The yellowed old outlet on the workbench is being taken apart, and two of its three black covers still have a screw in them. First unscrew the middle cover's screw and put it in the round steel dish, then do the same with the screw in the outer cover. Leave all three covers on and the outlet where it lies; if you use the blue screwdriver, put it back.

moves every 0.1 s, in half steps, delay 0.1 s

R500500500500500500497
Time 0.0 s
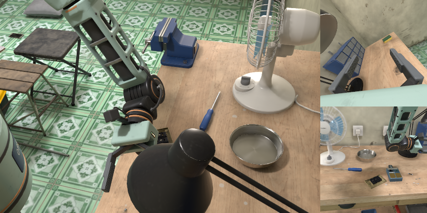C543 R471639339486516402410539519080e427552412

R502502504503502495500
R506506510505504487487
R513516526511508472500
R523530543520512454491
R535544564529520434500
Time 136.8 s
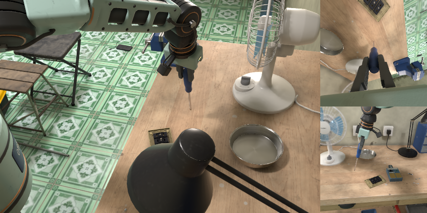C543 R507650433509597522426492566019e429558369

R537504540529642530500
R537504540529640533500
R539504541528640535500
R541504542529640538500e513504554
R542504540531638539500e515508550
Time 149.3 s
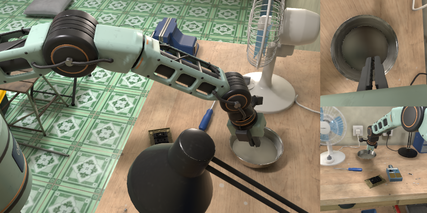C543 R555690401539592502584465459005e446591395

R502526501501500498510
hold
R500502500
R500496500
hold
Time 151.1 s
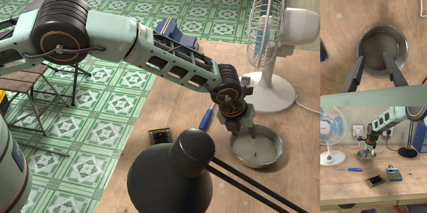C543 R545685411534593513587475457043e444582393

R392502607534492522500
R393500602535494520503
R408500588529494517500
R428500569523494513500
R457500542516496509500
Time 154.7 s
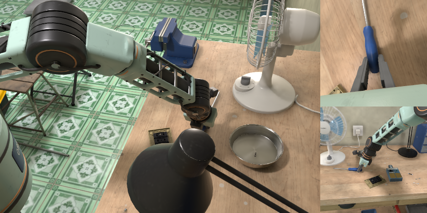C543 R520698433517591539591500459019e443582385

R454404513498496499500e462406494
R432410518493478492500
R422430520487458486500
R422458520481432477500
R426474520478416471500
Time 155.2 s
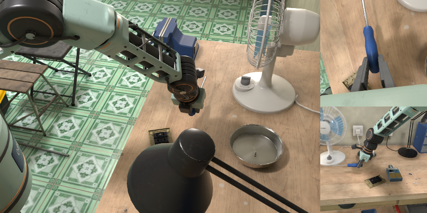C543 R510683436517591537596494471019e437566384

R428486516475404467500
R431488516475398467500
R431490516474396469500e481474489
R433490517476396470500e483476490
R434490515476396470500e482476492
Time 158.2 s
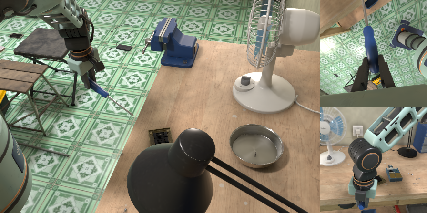C543 R430672454501600502454502411019e426550379

R482586503
R498592499e545562530
R509566496500494500500
R517530494
R522494494
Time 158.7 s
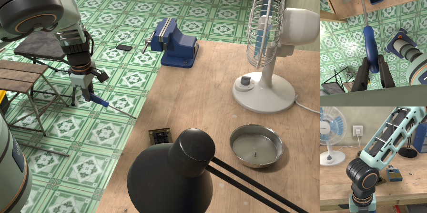C543 R427686454500600500473500404019e434561385

R528472491
R539452488
R550438485
R558428483e472468456
R567428481e473474455
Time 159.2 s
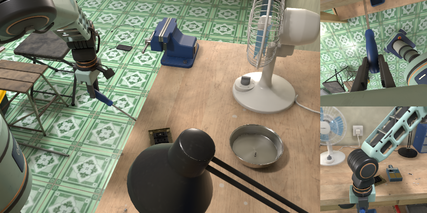C543 R433680452499600501474500403020e433559381

R573434477e478482458
R577440478e483488462
R581448475e487494467
R584454474e492500470
R588464472e497506477
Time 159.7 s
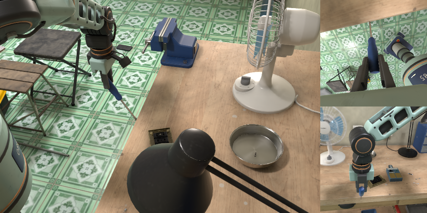C543 R448668449499600501474500403020e429556372

R589472473e502512480
R580482477e505514487
R568488479e507514492
R549494487e505510496
R531496490
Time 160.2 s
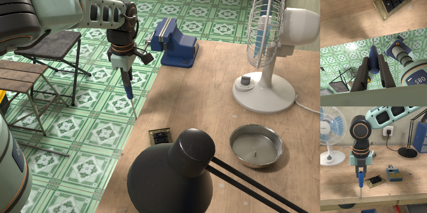C543 R463663444498600501474500404020e430559368

R517498494
hold
hold
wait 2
R497490501
R495480501
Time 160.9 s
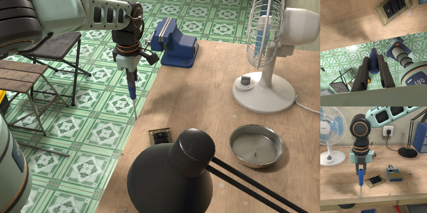C543 R466663443499600501474500404019e430560367

R495456501
R498436496499502497500
R517414478498504499500
R535408460500514500500e466468471
R541426452500546500500
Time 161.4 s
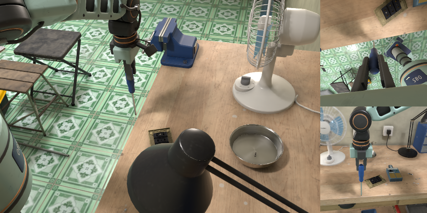C543 R467653442501600500473500404019e425553365

R533454454500584500500
R523478465500618500500
R516492472500636500500e473458523
R512496475500646500500
R512500475500648500500
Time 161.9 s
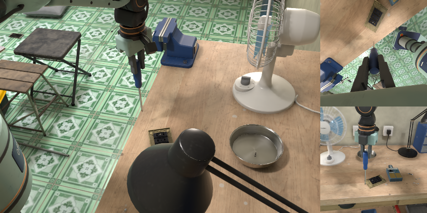C543 R472645435500600500427500432019e420547366

R511500476500650500500
R509500480500650500500e477464540
R512498479501650498500e478466538
R511498481501650498500e480470539
R511498481500648500500e481472542
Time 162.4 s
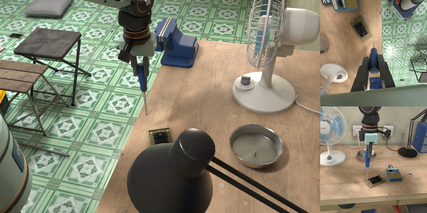C543 R475645430500600500404500527019e415540373

R512500484500648500500e484476544
R513500485500650500500e486480545
R514500483500650500500e488482544
R514500483500650500500e488484544
R516500484500650500500e491486543
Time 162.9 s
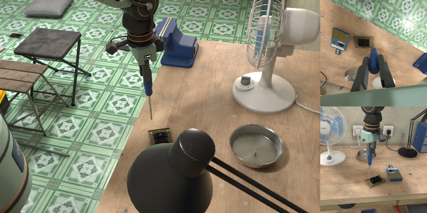C543 R477646427500600500473500596019e412535382

R518500485498650499500e494490543
R518500485498650499500
R519500483498650499500
R520498481501650498500
R521498480501650498500
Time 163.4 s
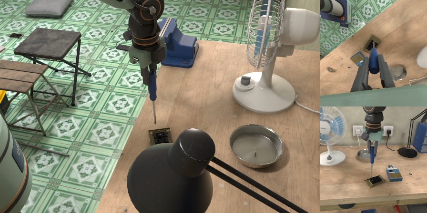C543 R481646424500600500569500573019e410533390

R521500480501648498500e502500533
R517500482500630500500e502502529
R515500486500608500500e503504523
R510500490500570500500
hold
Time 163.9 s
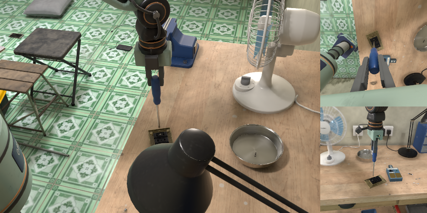C543 R485646420500600500599500487019e410533397

hold
hold
hold
hold
R497512505500508500500
R497524510500516500500
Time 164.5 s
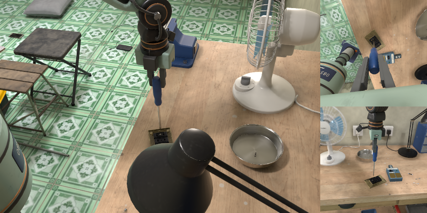C543 R486646420500600500596500471019e410533398

R497534510500524500500
R500532507500526500500
R500526500500522500500
R500518500500514500500
R500514500
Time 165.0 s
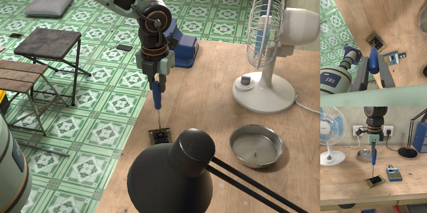C543 R486652421500600500591500458019e412535400

R500512500
R500510500
R498508499
R498506499
hold
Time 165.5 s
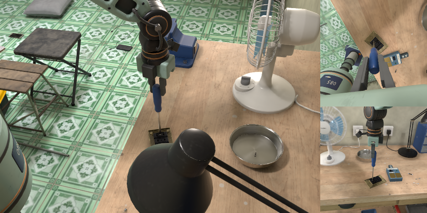C543 R486654421500600500590500455019e414536401

hold
R500500500
R500496500
hold
hold
R500498500
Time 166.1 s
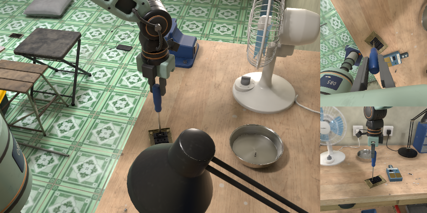C543 R486654421500600500590500456019e413536401

R502500501
R503502499
R503502499
R500506500
R498508499
hold
